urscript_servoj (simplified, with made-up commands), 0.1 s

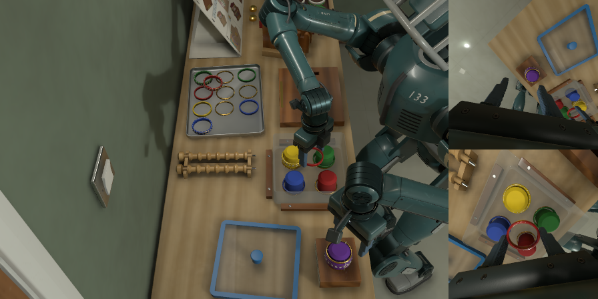R joints 116 20 -106 114 -70 75 -25, 354 -28 94, 0 1 -100, -93 -38 0, 64. L joints 133 52 -112 90 -65 103 -130, 450 309 247, -1 0 -100, 25 -97 0, 60. Torso joints 253. Base. Camera 816 716 1209, -17 -60 -78, -92 37 -8
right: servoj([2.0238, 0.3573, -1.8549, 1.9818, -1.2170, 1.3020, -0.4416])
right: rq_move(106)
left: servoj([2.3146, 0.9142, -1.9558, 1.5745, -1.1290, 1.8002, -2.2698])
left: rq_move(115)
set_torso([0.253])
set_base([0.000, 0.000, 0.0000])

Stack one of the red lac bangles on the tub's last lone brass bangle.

right: servoj([2.0219, 0.2234, -1.8404, 1.9310, -1.2006, 1.2740, -0.3646])
right: rq_move(118)
left: servoj([2.3134, 0.9146, -1.9563, 1.5763, -1.1294, 1.7979, -2.2687])
set_torso([0.254])
